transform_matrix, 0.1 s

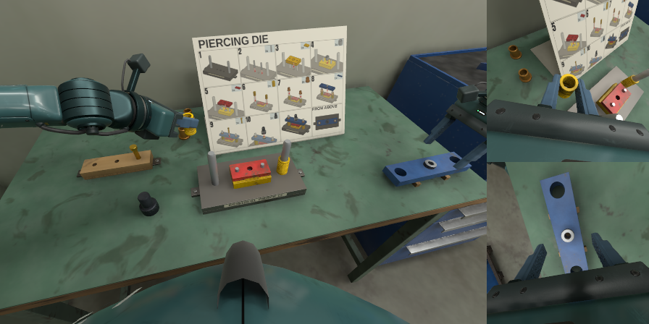R 493 -487 932, -6 24 -97, 97 23 -1, 78. L 526 128 999, 64 -48 -60, -60 -80 0, 27. Base. Head 0 47. Camera 109 0 1305, 68 0 -73, 0 -100 0
right matrix: -0.225 0.972 -0.062 0.493 0.943 0.234 0.237 -0.487 0.245 -0.005 -0.970 0.932; gripper: 0.078
left matrix: 0.480 -0.598 0.642 0.526 -0.355 -0.801 -0.482 0.128 0.803 0.003 -0.597 0.999; gripper: 0.027
base: 0.000 0.000 0.000
head: -0.001 0.821

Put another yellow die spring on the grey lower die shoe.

right matrix: -0.226 0.972 -0.062 0.493 0.943 0.234 0.236 -0.487 0.244 -0.005 -0.970 0.932
left matrix: 0.447 -0.666 0.598 0.481 -0.394 -0.746 -0.536 0.098 0.803 0.004 -0.596 1.017; gripper: 0.001
head: -0.001 0.820
